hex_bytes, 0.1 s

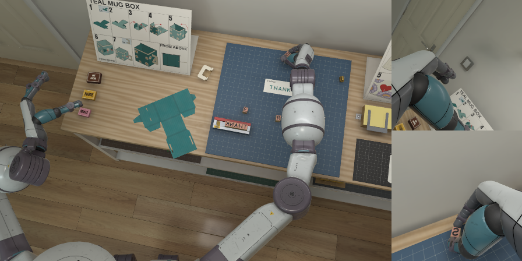R 281 1448 714, -38 81 44, 75 0 66, 9, tips 21 37 153, 23 78 154, 9 54 93. L -490 1024 409, 59 30 75, 78 5 -63, 119, tips 21 13 152, 30 -130 154, 6 -130 154. Base. Camera 1483, -7 96 26, 100 8 0

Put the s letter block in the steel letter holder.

800800800800800800FFF80B8487F28167CD7EE7FD8017D6800800800800800800000800800800800800800800800800800800800
